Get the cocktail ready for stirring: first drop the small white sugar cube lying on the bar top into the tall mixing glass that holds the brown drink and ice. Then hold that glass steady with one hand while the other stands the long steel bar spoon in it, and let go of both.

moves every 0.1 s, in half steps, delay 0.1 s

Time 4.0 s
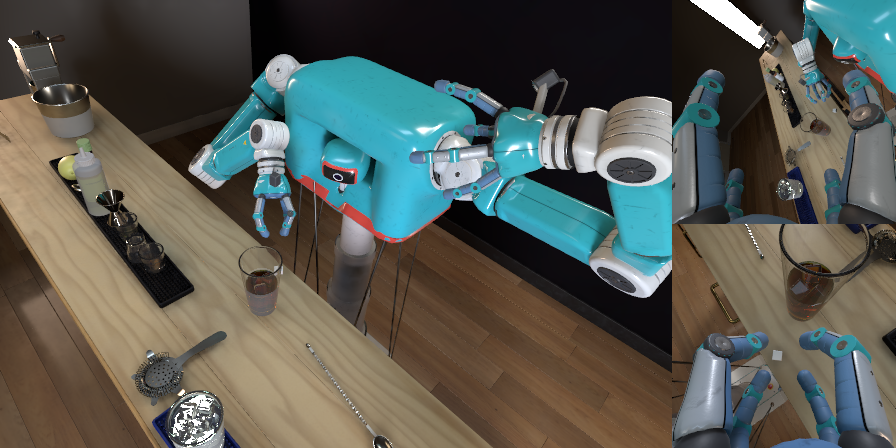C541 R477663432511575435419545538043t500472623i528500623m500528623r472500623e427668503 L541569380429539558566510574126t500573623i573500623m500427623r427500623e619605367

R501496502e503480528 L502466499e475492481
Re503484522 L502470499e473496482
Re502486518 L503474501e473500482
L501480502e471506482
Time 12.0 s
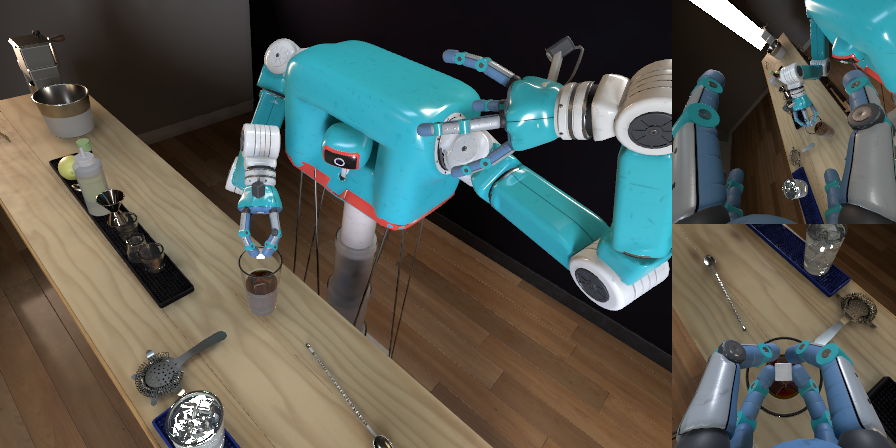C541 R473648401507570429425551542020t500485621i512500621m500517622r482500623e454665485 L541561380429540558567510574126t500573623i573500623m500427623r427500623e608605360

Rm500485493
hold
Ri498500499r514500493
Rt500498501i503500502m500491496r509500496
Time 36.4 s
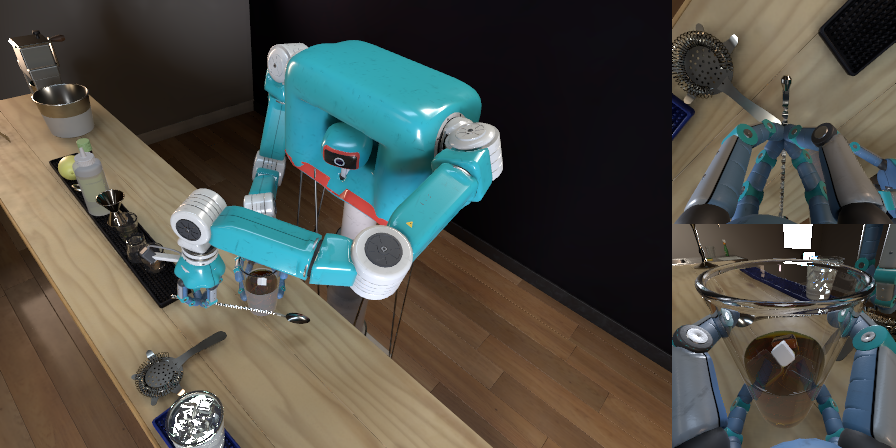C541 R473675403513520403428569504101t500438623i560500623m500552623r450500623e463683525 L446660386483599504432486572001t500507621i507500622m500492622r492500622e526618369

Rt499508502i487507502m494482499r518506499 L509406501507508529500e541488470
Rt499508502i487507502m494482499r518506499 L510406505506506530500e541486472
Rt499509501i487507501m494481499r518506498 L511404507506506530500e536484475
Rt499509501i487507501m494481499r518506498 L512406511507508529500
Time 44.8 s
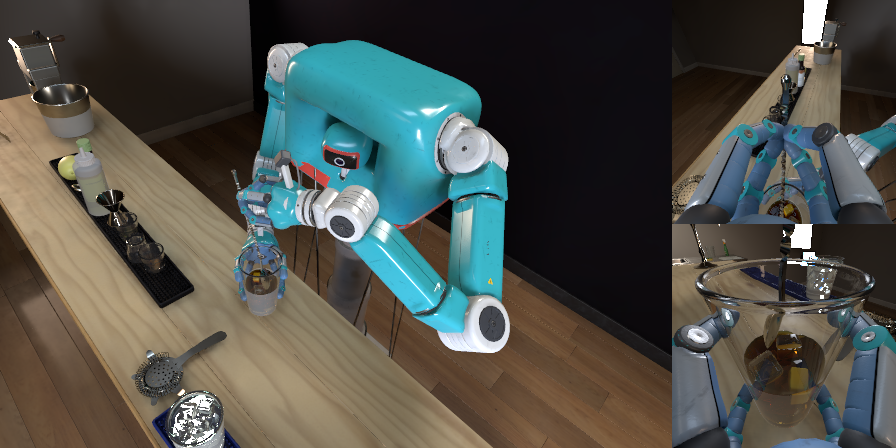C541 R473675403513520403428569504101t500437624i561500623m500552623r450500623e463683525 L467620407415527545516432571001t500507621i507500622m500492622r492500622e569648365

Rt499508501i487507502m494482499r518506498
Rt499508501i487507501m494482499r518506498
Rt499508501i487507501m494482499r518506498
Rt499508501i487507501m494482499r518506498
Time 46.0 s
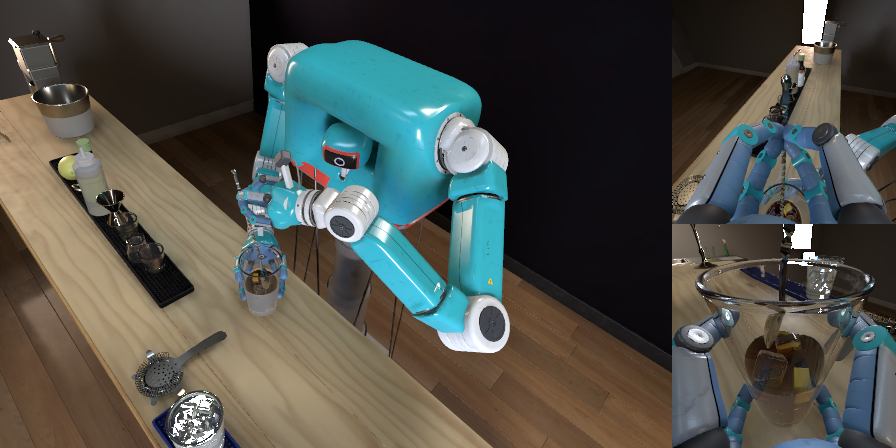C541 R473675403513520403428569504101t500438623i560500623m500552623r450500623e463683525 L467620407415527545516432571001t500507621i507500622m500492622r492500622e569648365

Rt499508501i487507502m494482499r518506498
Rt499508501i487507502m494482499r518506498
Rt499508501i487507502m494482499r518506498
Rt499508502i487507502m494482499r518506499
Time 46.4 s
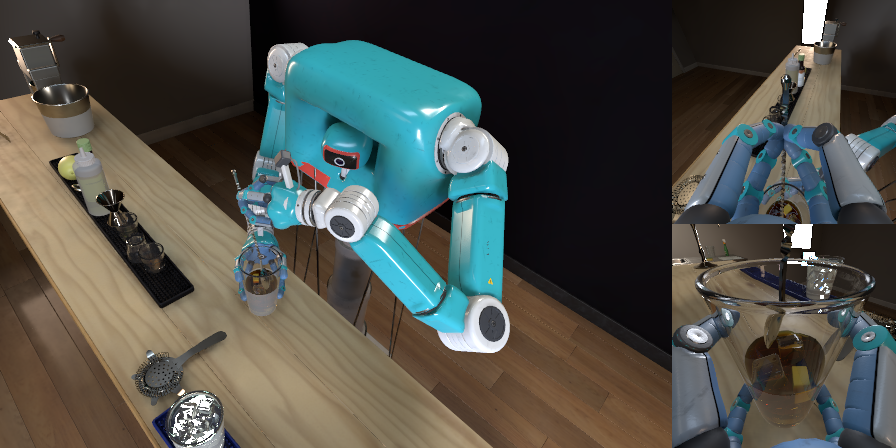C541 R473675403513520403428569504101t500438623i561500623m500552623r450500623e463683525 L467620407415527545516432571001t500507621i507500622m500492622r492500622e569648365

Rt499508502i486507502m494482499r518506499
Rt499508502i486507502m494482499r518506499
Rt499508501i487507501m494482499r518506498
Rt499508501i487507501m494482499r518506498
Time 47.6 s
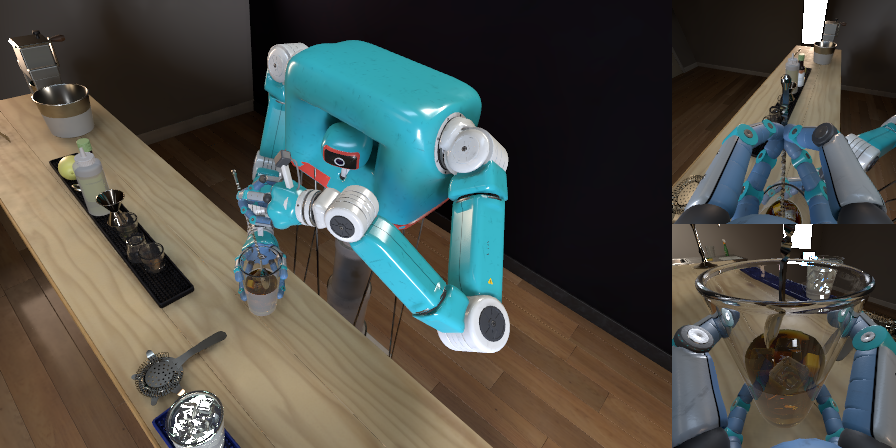C541 R473675403513520403428569504101t500437624i560500623m500552623r450500623e463683525 L467620407415527545516432571001t500507621i507500622m500492622r492500622e569648365

Rt499508501i487507501m494482499r518506498
Rt499508501i487507502m494482499r518506498
Rt499508501i487507502m494482499r518506498
Rt499508501i487507502m494482499r518506498
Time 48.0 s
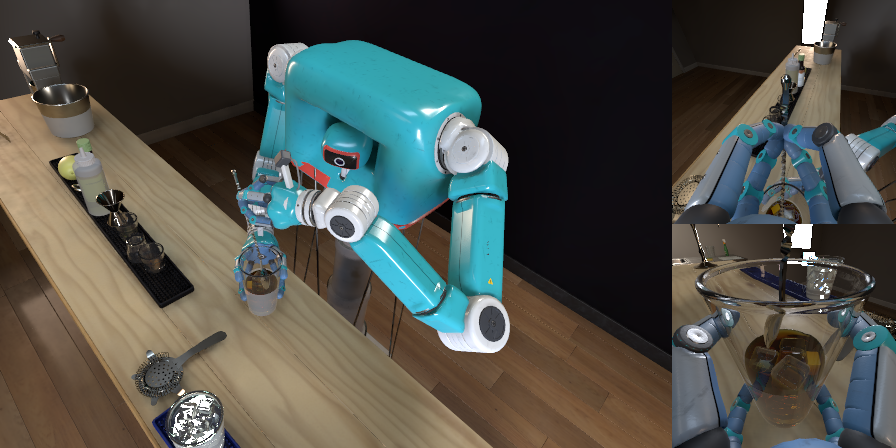C541 R473675403513520403428569504101t500438623i561500623m500552623r450500623e463683525 L467620407415527545516432571001t500507621i507500622m500492622r492500622e569648365

Rt499508502i486507502m494482499r518506499
Rt499508502i486507502m494482499r518506499
Rt499508502i487507502m494482499r518506499
Rt499508501i487507501m494482499r518506498
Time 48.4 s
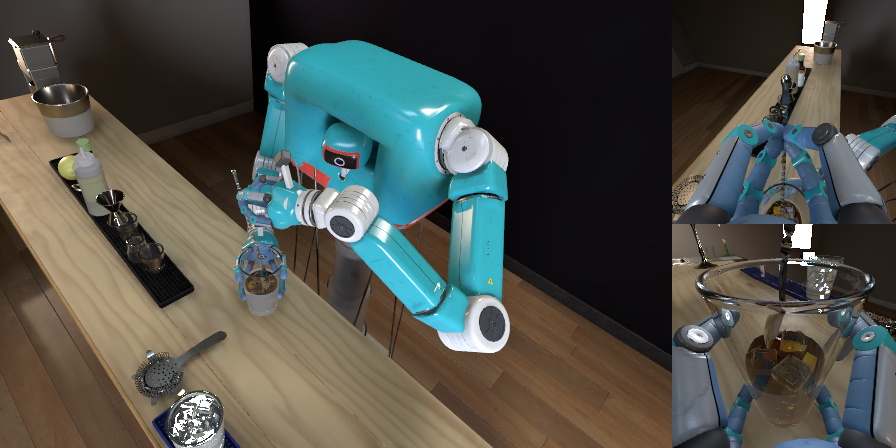C541 R473675403513520403428569504101t500438624i561500623m500552623r450500623e463683525 L467620407415527545516432571001t500507621i507500622m500492622r492500622e569648365

Rt499508501i487507501m494482499r518506498
Rt499508501i487507501m494482499r518506498
Rt499508501i487507502m494482499r518506498 L501500504
Rt499508501i487507502m494482499r518506498 L500502506
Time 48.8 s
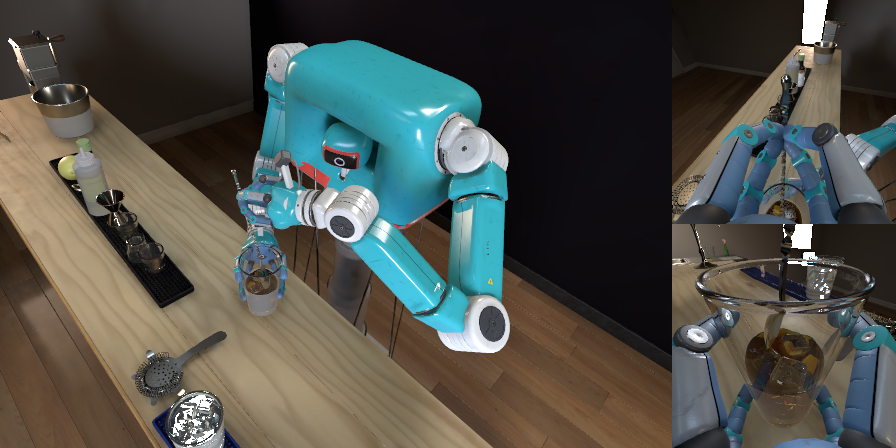C541 R473675403513520403428569504101t500438623i560500623m500552623r450500623e463683525 L467620407415527545516432571001t500507621i507500622m500492622r492500622e569648365

Rt499508501i487507502m494482499r518506498 L497502511
Rt499508502i486507502m494482499r518506499 L494500515
Rt499508502i486507502m494482499r518506499 L490500514
Rt499508502i486507502m494482499r518506499 L485502511
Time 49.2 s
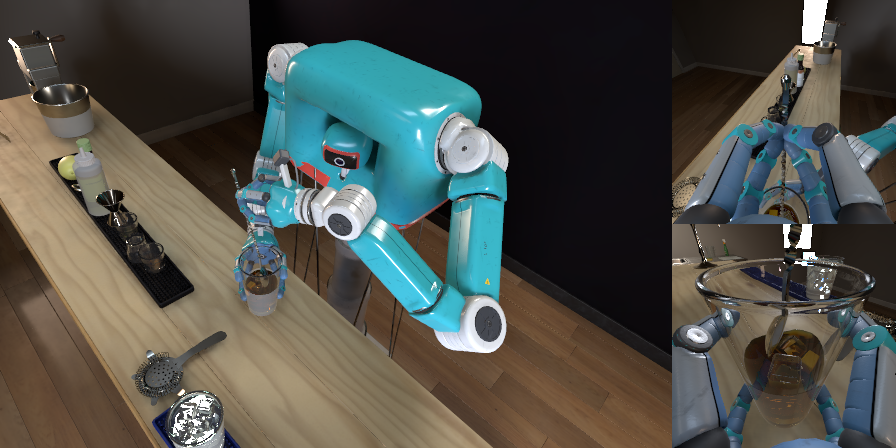C541 R473675403513520403428569504101t500438624i561500623m500552623r450500623e463683525 L465621410415527545516432571001t500507621i507500622m500492622r492500622e567649366

Rt499508501i487507501m494482499r518506498 L484502503
Rt499508501i487507501m494482499r518506498 L490500495
Rt499508501i487507501m494482499r518506498 L497500491t500494497i488501493m500509495r510501495
Rt499508501i487507502m494482499r518506498 L500500487t500498499i493501496m501504498r505501497
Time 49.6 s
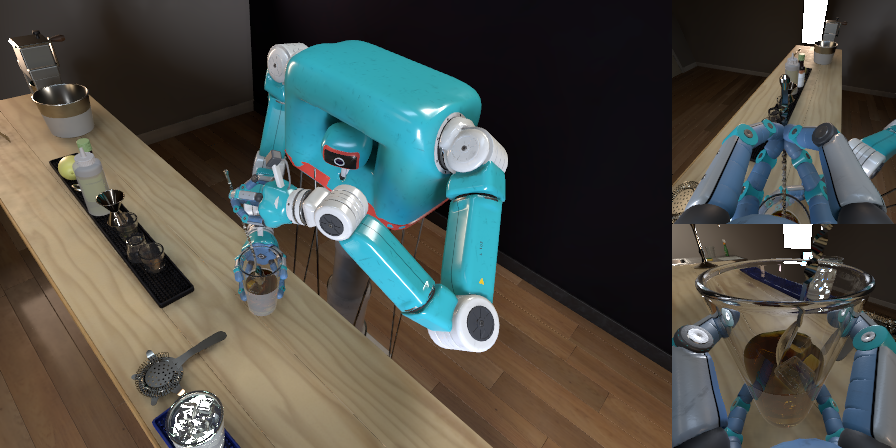C541 R473675403513520403428569504101t500438623i560500623m500552623r450500623e463683525 L463622409415527545516432571001t500507621i507500622m500492622r492500622e565649366

Rt499508501i487507502m494482499r518506498 L506502487
Rt499508501i487507502m494482499r518506498 L512502492i495500497m500506497r506500497
Rt499508502i486507502m494482499r518506499 L514500498
Rt499508502i486507502m494482499r518506499 L515500501
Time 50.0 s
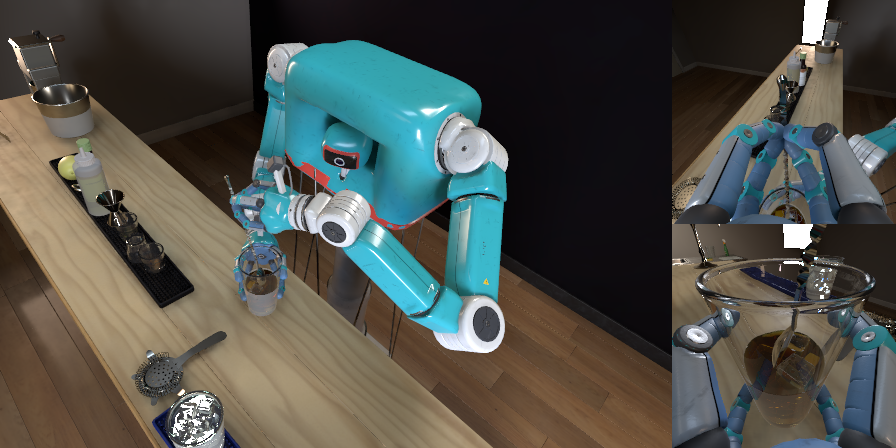C541 R473675403513520403428569504101t500438623i561500623m500552623r450500623e463683525 L464622407415527545516432571002t500507622i508500622m500492622r491500622e568649366

Rt499508501i486507501m494482499r518506498 L513502508
Rt499508501i487507501m494482499r518506498 L511502513
Rt499508501i487507501m494482499r518506498 L505502515
Rt499508501i487507502m494482499r518506498 L499502515t500496497i492500495m500508495r508500495
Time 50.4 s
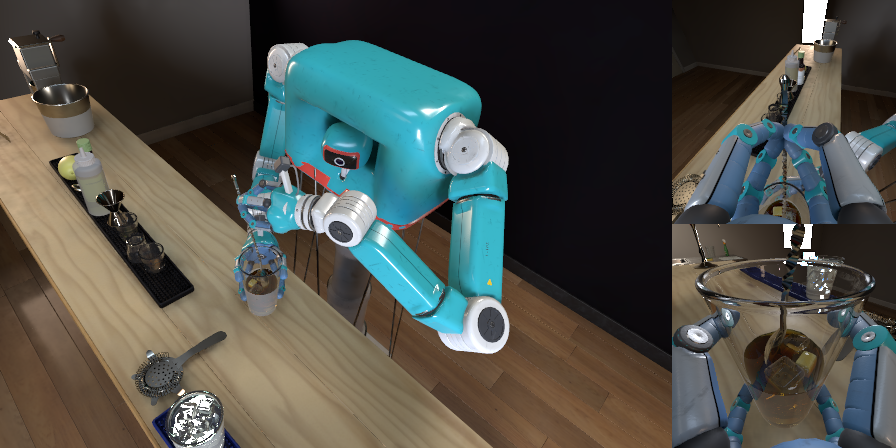C541 R473675403513520403428569504101t500438623i560500623m500552623r450500623e463683525 L466623409415527545516432571002t500507622i508500622m500492622r491500622e569650366

Rt499508501i487507502m494482499r518506498 L492502513t500495497i491500494m500509494r510500494
Rt499508501i487507502m494482499r518506498 L489500510t500494497i490500494m500510494r511500494
Rt499508502i486507502m494482499r518506499 L488502502t500493496i489500493m500512493r512500493
Rt499508502i486507502m494482499r518506499 L488502496t500492496i487500493r513500493
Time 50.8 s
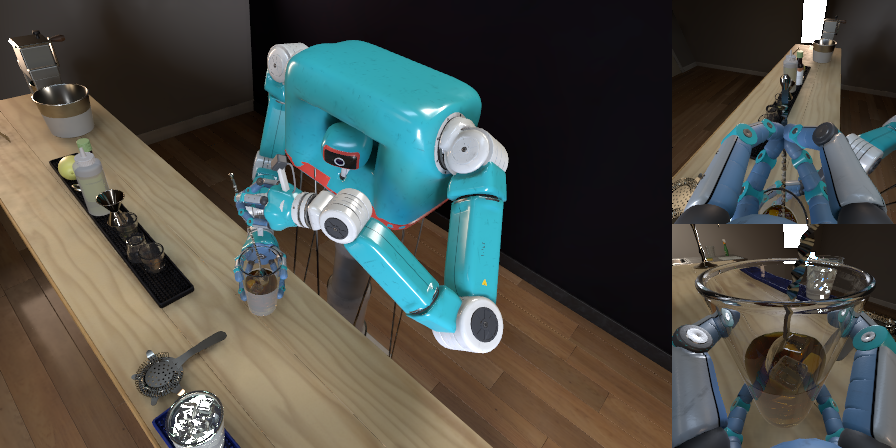C541 R473675403513520403428569504101t500438623i561500623m500552623r450500623e463683525 L464624410415527545516432571002t500507621i508500622m500492622r492500622e567651367

Rt499508502i486507502m494482499r518506499 L491500492i486500492m500514492r514500492
Rt499508501i487507501m494482499r518506498 L495500491
Rt499508501i487507501m494482499r518506498 L500502487
Rt499508501i487507501m494482499r518506498 L506502487
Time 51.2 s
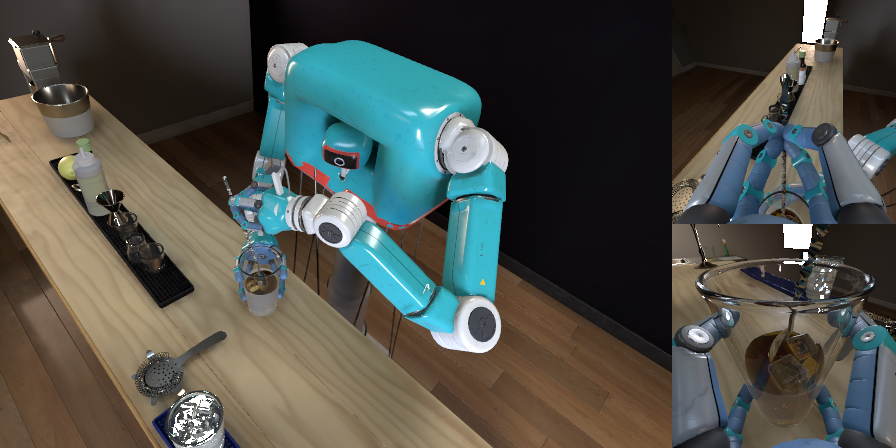C541 R473675403513520403428569504101t500438623i560500623m500552623r450500623e463683525 L463625408415527545516432571001t500507622i508500622m500493622r492500622e567650367

Rt499508501i487507502m494482499r518506498 L512500492
Rt499508501i487507502m494482499r518506498 L514500498
Rt499508501i487507502m494482499r518506498 L514500504
Rt499508502i486507502m494482499r518506499 L513500508
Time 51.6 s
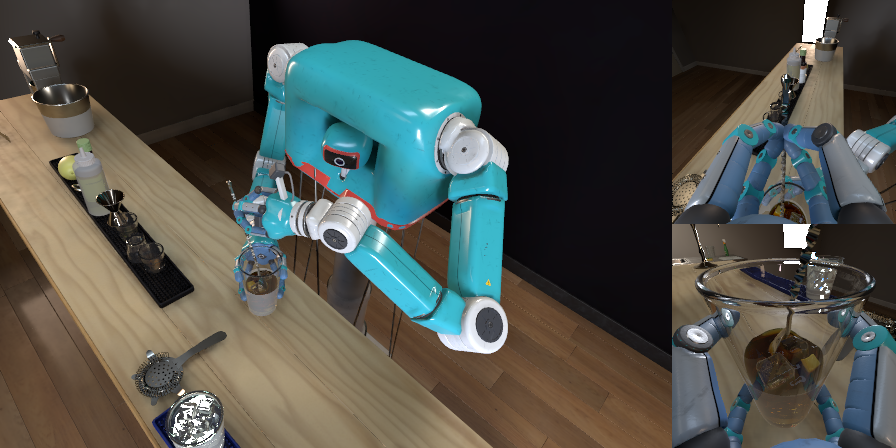C541 R473675403513520403428569504101t500438623i561500623m500552623r450500623e463683525 L465626407415527545516432571001t500507622i507500622m500493622r492500622e570651367

Rt499508502i486507502m494482499r518506499 L508500506
Rt499508501i486507501m494482499r518506498 L505498503
Rt499508501i487507501m494482499r518506498
Rt499508501i487507501m494482499r518506498
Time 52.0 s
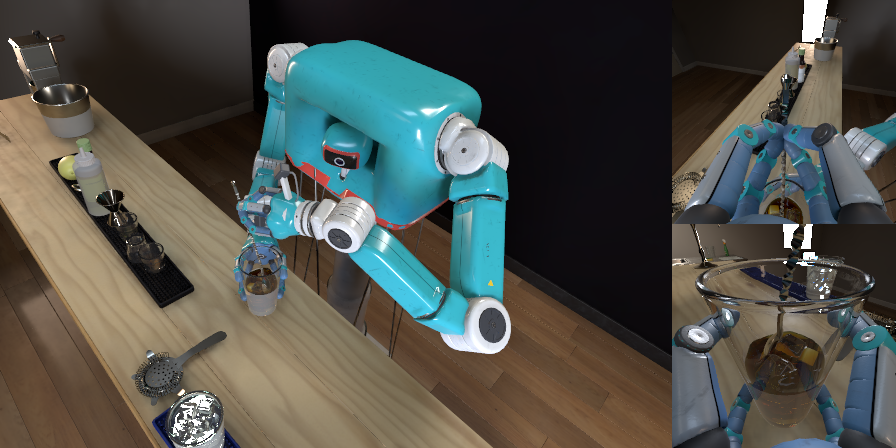C541 R473675403513520403428569504101t500438623i560500623m500552623r450500623e463683525 L466626408415527545516432571001t500507622i507500622m500493622r492500622e571651367

Rt499508501i487507502m494482499r518506498 L501498502
Rt499508501i487507502m494482499r518506498
Rt499508501i487507502m494482499r518506498
Rt499508502i486507502m494482499r518506499
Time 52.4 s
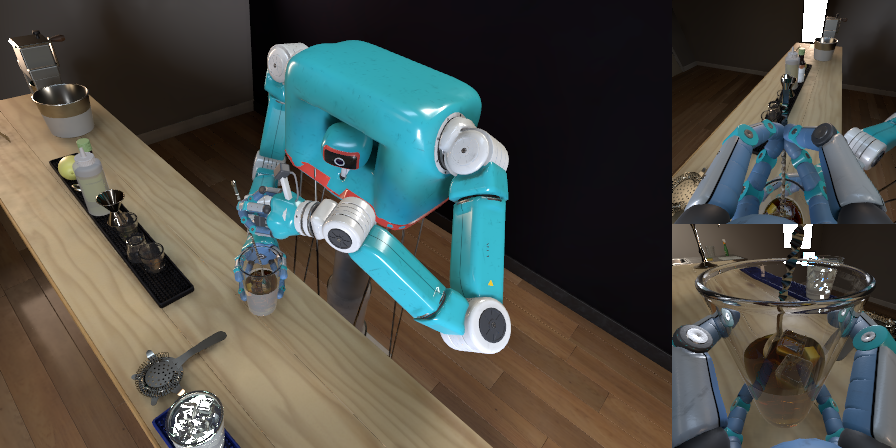C541 R473675403513520403428569504101t500438623i561500623m500552623r450500623e463683525 L466626408415527545516432571001t500507622i507500622m500493622r492500622e571651367

Rt499508502i486507502m494482499r518506499
Rt499508502i486507502m494482499r518506499
Rt499508501i487507501m494482499r518506498
Rt499508501i487507501m494482499r518506498
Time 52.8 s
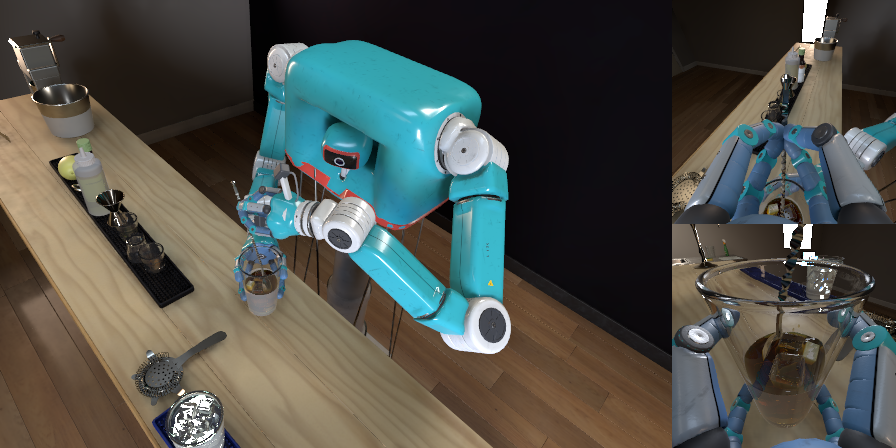C541 R473675403513520403428569504101t500438624i561500623m500552623r450500623e463683525 L466626408415527545516432571001t500507622i507500622m500493622r492500622e571651367

Rt499508501i487507501m494482499r518506498
Rt499508501i487507502m494482499r518506498
Rt499508501i487507502m494482499r518506498
Rt499508501i487507502m494482499r518506498
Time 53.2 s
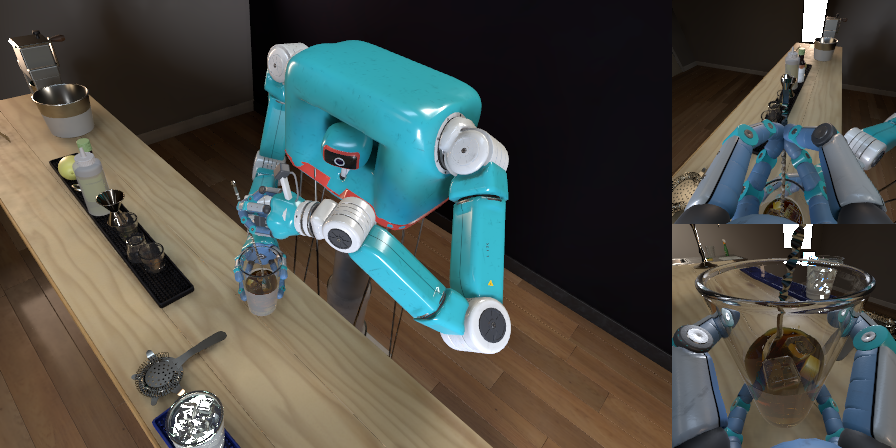C541 R473675403513520403428569504101t500438623i561500623m500552623r450500623e463683525 L466626408415527545516432571001t500507622i507500622m500493622r492500622e571651367

Rt499508501i486507502m494482499r518506498
Rt499508502i486507502m494482499r518506499
Rt499508502i486507502m494482499r518506499
Rt499508501i486507501m494482499r518506498
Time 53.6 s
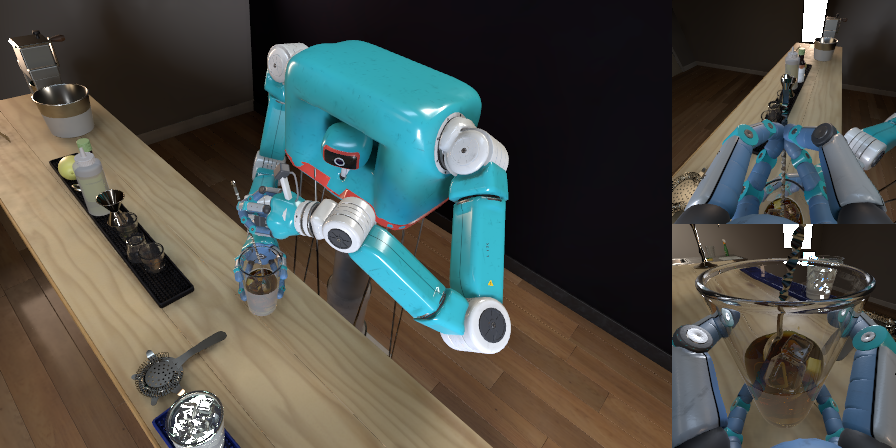C541 R473675403513520403428569504101t500438624i561500623m500552623r450500623e463683525 L466626408415527545516432571001t500507622i507500622m500493622r492500622e571651367

Rt499508501i487507501m494482499r518506498
Rt499508501i487507501m494482499r518506498
Rt499508501i487507502m494482499r518506498
Rt499508501i487507502m494482499r518506498
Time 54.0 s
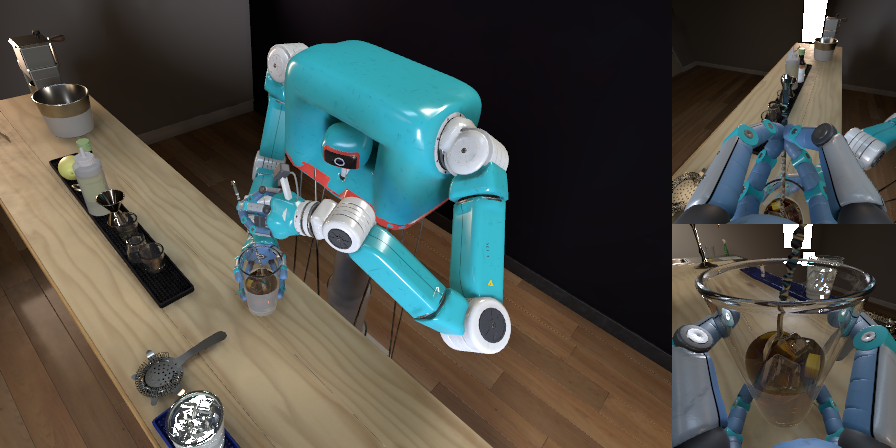C541 R473675403513520403428569504101t500438623i560500623m500552623r450500623e463683525 L466626408415527545516432571001t500507622i507500622m500493622r492500622e571651367

Rt499508501i487507502m494482499r518506498
Rt499508502i486507502m494482499r518506499
Rt499507502i486507502m494482499r518506499
Rt499508502i486507502m494482499r518506499
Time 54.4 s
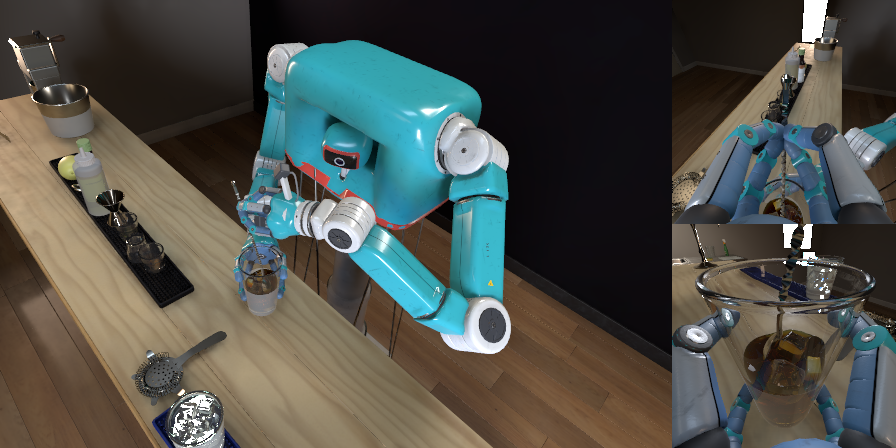C541 R473675403513520403428569504101t500438624i561500623m500552623r450500623e463683525 L466626408415527545516432571001t500507622i507500622m500493622r492500622e571651367

Rt499508501i487507501m494482499r518506498
Rt499508501i487507501m494482499r518506498
Rt499508501i487507501m494482499r518506498
Rt499508501i487507502m494482499r518506498
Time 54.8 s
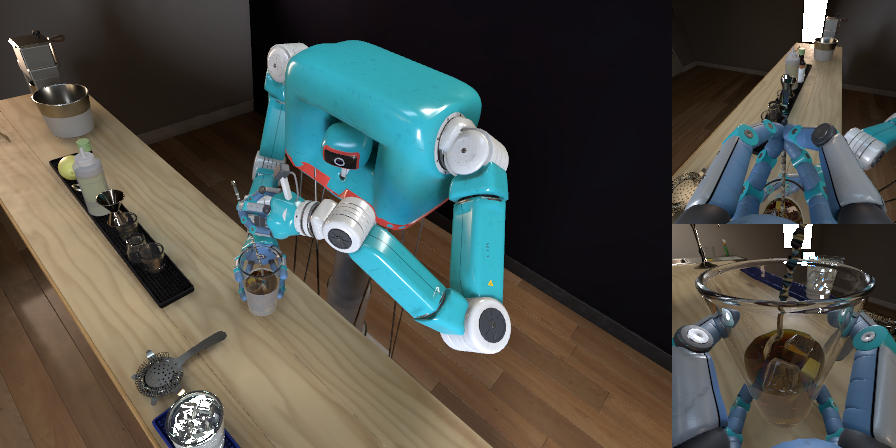C541 R473675403513520403428569504101t500438623i560500623m500552623r450500623e463683525 L466626408415527545516432571001t500507622i507500622m500493622r492500622e571651367

Rt499508501i487507502m494482499r518506498
Rt499508501i487507502m494482499r518506498
Rt499508501i486507501m494482499r518506498
Rt499508501i486507501m494482499r518506498
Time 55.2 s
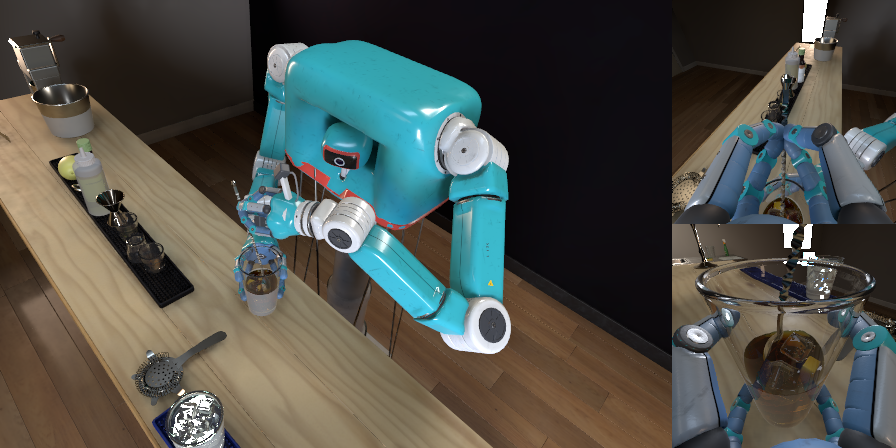C541 R473675403513520403428569504101t500438623i561500623m500552623r450500623e463683525 L466626408415527545516432571001t500507622i507500622m500493622r492500622e571651367

Rt499508502i486507502m494482499r518506499
Rt499508502i487507502m494482499r518506499
Rt499508502i487507502m494482499r518506499
Rt499508501i487507502m494482499r518506498
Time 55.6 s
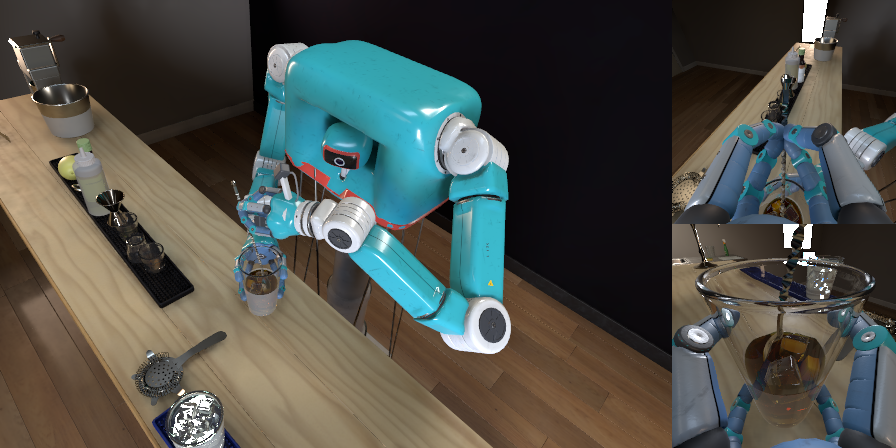C541 R473675403513520403428569504101t500438624i561500623m500552623r450500623e463683525 L466626408415527545516432571001t500507622i507500622m500493622r492500622e571651367

Rt499508501i487507501m494482499r518506498
Rt499508501i487507501m494482499r518506498
Rt499508501i486507501m494482499r518506498
Rt499508501i487507502m494482499r518506498
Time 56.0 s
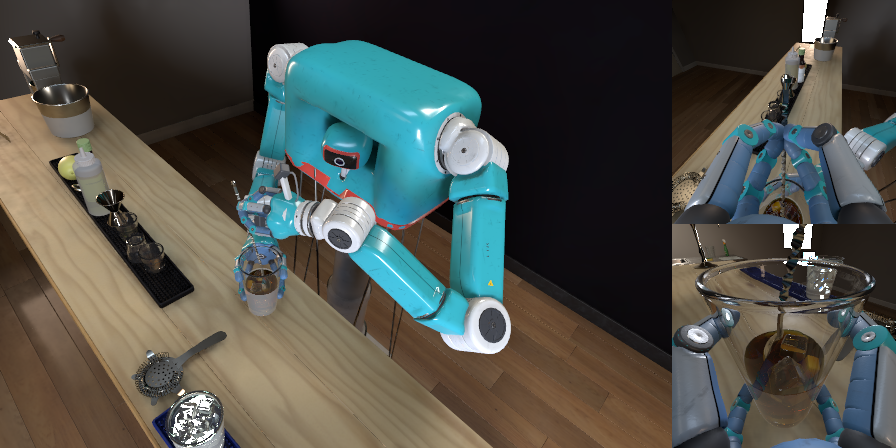C541 R473675403513520403428569504101t500438623i560500623m500552623r450500623e463683525 L466626408415527545516432571001t500507622i507500622m500493622r492500622e571651367

Rt499508501i487507502m494482499r518506498
Rt499508501i487507502m494482499r518506498
Rt499508501i486507502m494482499r518506498 L501498502
Rt499507502i486507502m494482499r518506499 L495500504
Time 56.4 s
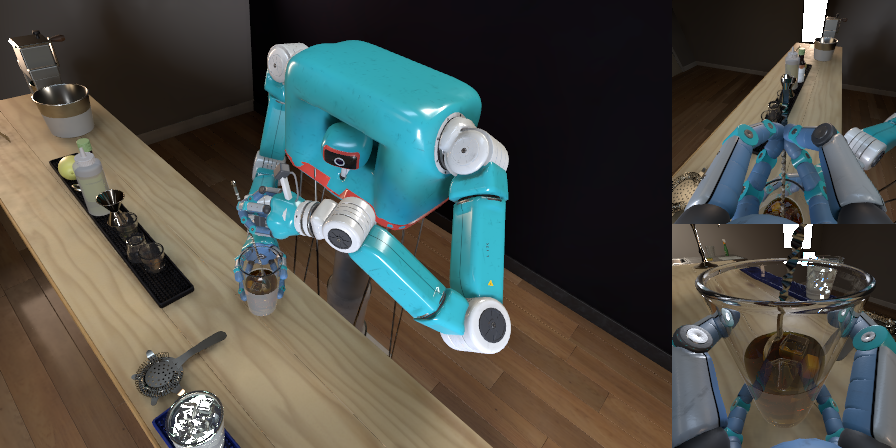C541 R473675403513520403428569504101t500438623i561500623m500552623r450500623e463683525 L466626408415527545516432571001t500507622i507500622m500493622r492500622e571651367

Rt499507502i486507502m494482499r518506499 L491502503
Rt499508501i486507501m494482499r518506498 L489502499
Rt499508501i487507501m494482499r518506498 L492502496
Rt499508501i487507501m494482499r518506498 L499502496
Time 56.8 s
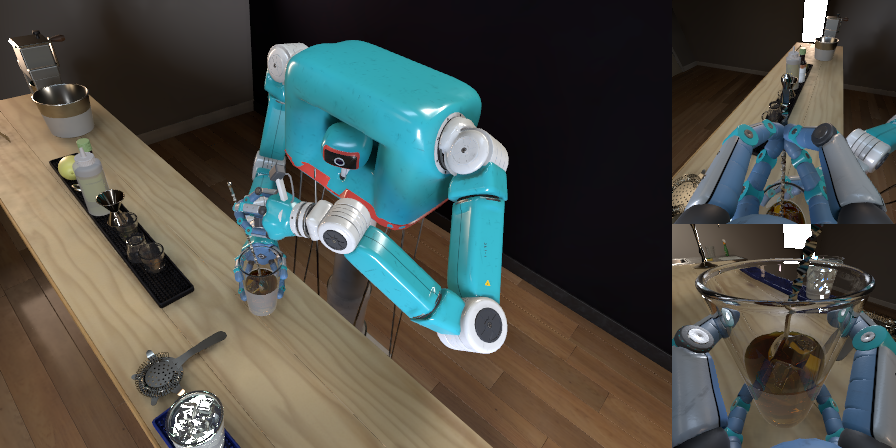C541 R473675403513520403428569504101t500438623i560500623m500552623r450500623e463683525 L464627407415527545516432571001t500507622i507500622m500493622r492500622e569651367

Rt499508501i487507502m494482499r518506498 L504502499
Rt499508501i487507502m494482499r518506498 L509502503
Rt499508501i487507502m494482499r518506498 L511502509
Rt499507502i486507502m494482499r518506499 L509502514
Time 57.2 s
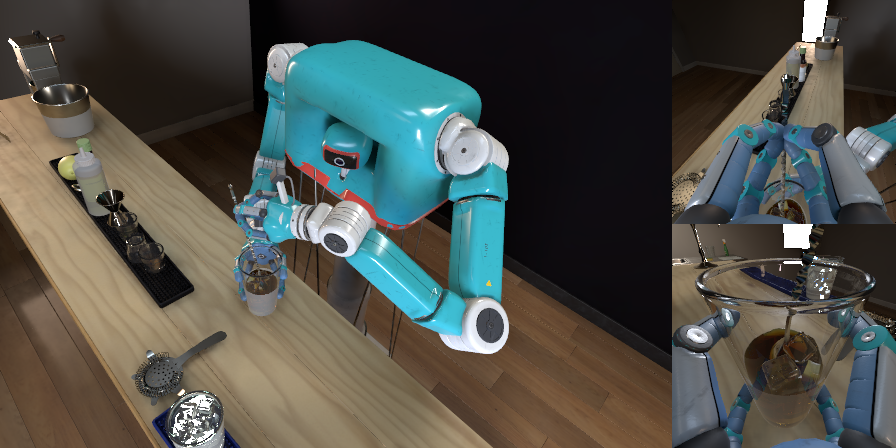C541 R473675403513520403428569504101t500438623i561500623m500552623r450500623e463683525 L465628408415527545516432571001t500507622i507500622m500493622r492500622e571652368

Rt499507502i486507502m494482499r518506499 L504502518
Rt499508501i486507501m494482499r518506498 L497502518
Rt499508501i487507501m494482499r518506498 L492502513
Rt499508501i487507501m494482499r518506498 L487500506
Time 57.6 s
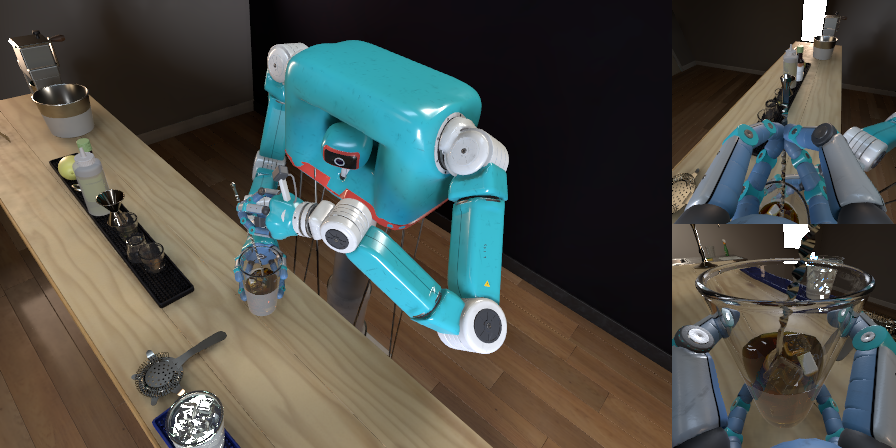C541 R473675403513520403428569504101t500438623i560500623m500552623r450500623e463683525 L465629411415527545516432571001t500507622i507500622m500493622r492500622e570653369

Rt499508501i487507502m494482499r518506498 L485502501
Rt499508501i487507502m494482499r518506498 L486502496
Rt499508501i487507502m494482499r518506498 L491500490
Rt499507502i486507502m494482499r518506499 L496500487t500491495i485500491
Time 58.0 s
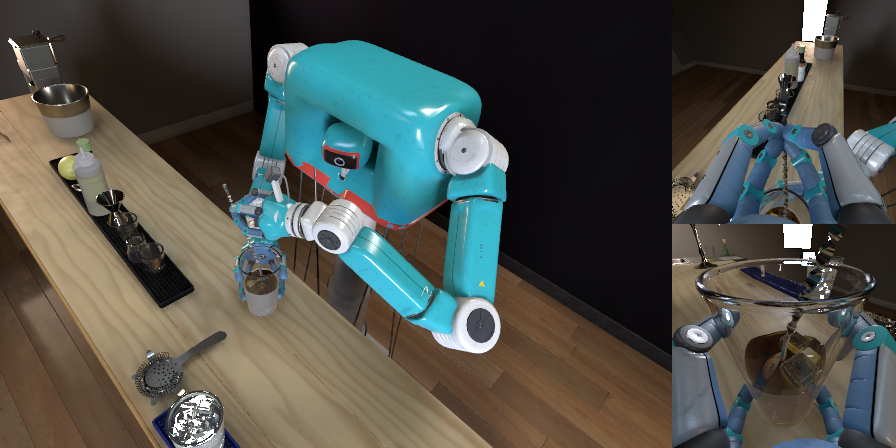C541 R473675403513520403428569504101t500438623i561500623m500552623r450500623e463683525 L462630410415527545516432571001t500507622i508500623m500493622r492500622e567653369

Rt499507502i486507502m494482499r518506499 L501502485
Rt499508501i486507501m494482499r518506498 L508502487
Rt499508501i487507501m494482499r518506498 L514502491t500494497i489500493m500510494r511500494
Rt499508501i487507501m494482499r518506498 L516502499t500497499i493500496m500506497r507500497
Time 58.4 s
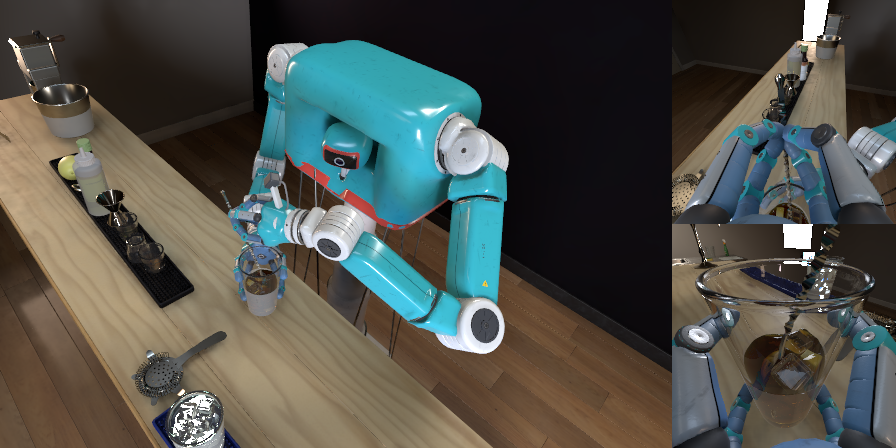C541 R473675403513520403428569504101t500438623i560500623m500552623r450500623e463683525 L463631407415527545516432571000t500506622i508500623m500493622r492500622e570653368

Rt499508501i487507502m494482499r518506498 L516502505
Rt499508501i487507502m494482499r518506498 L514500510t500496498i492500495m500508496r508500496
Rt499508501i487507502m494482499r518506498 L509500514t500494497i490500495m500510495r510500495
Rt499507501i486507502m494482499r518506498 L503502516t500493496i489500493m500511494r511500494
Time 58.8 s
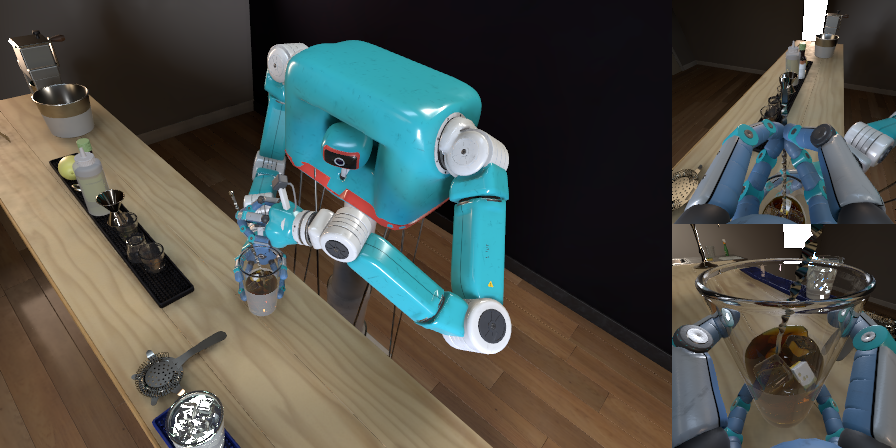C541 R473675403513520403428569504101t500438623i561500623m500552623r450500623e463683525 L466632408415527545516432571001t500507622i508500623m500492622r492500622e573654369

Rt499507502i486507502m494482499r518506499 L497502518i487500493m500512493r512500493
Rt499507502i486507502m494482499r518506499 L490502516t500492495i486500492m500513492r514500492
Rt499508501i487507501m494482499r518506498 L486502509t500491495i485500491m500515491r515500491
Rt499508501i487507501m494482499r518506498 L485500501
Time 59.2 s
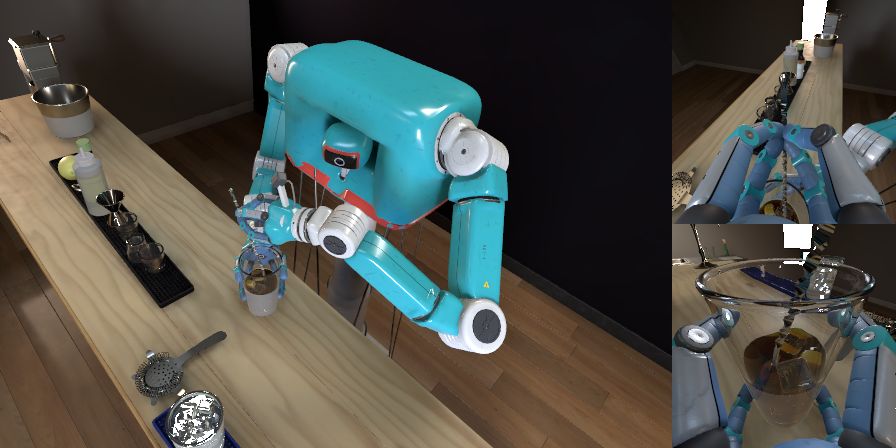C541 R473675403513520403428569504101t500438624i560500623m500552623r450500623e463683525 L464633411415527545516432571001t500507622i508500623m500493622r492500622e570655370

Rt499508501i487507501m494482499r518506498 L488500496
Rt499508501i487507502m494482499r518506498 L491502490
Rt499508501i487507502m494482499r518506498 L496502487
Rt499508501i487507502m494482499r518506498 L501502485t500490494i484500490m500515491r516500491
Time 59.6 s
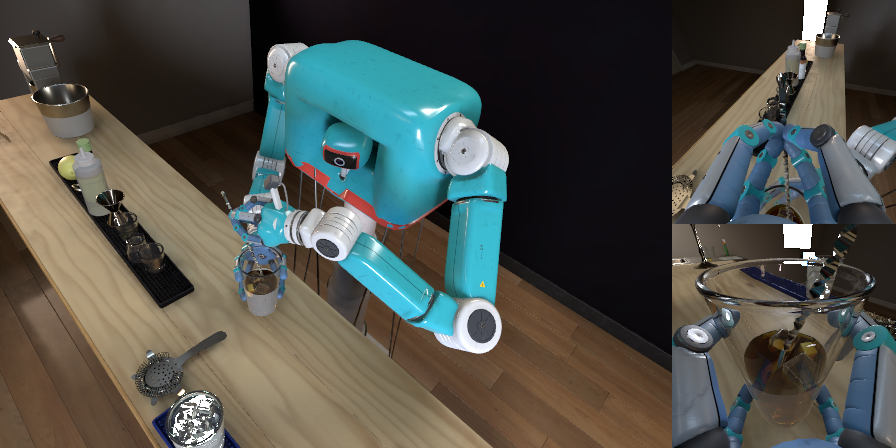C541 R473675403513520403428569504101t500438623i561500623m500552623r450500623e463683525 L462633409415527545516432571000t500507622i508500623m500493622r492500622e569655370

Rt499507501i486507502m494482499r518506498 L508502487
Rt499507501i486507501m494482499r518506498 L514502491
Rt499507501i486507501m494482499r518506498 L516500497
Rt499508502i486507502m494482499r518506499 L516500505
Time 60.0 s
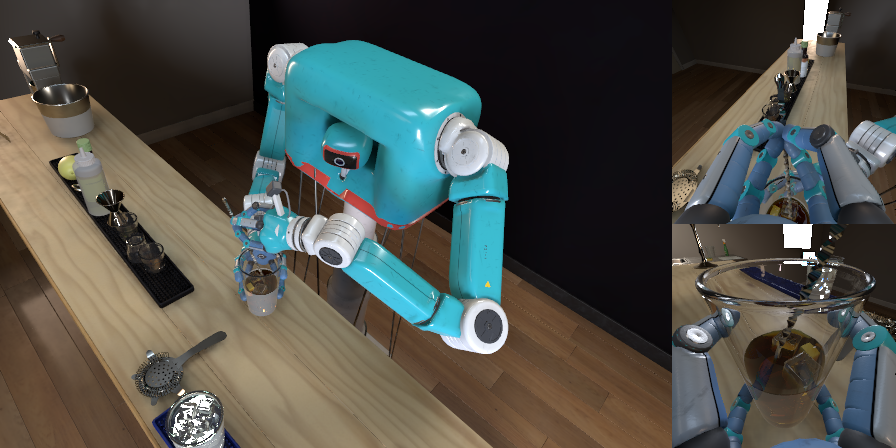C541 R473675403513520403428569504101t500438623i560500623m500552623r450500623e463683525 L464634407415527545516432571000t500506622i508500623m500493622r493500623e573654369

Rt499508502i487507502m494482499r518506499 L514500510
Rt499508502i487507502m494482499r518506499 L509500508
Rt499508501i487507502m494482499r518506498
Rt499508501i487507501m494482499r518506498 L501498502
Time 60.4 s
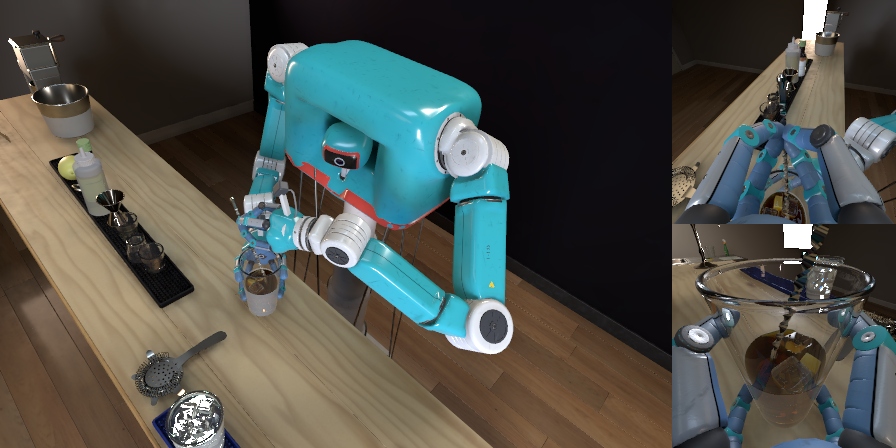C541 R473675403513520403428569504101t500438624i561500623m500552623r450500623e463683525 L466635408415527545516432571000t500506622i508500623m500493623r493500623e574655370

Rt499508501i487507501m494482499r518506498
Rt499508501i486507501m494482499r518506498
Rt499508501i487507502m494482499r518506498
Rt499508501i487507502m494482499r518506498
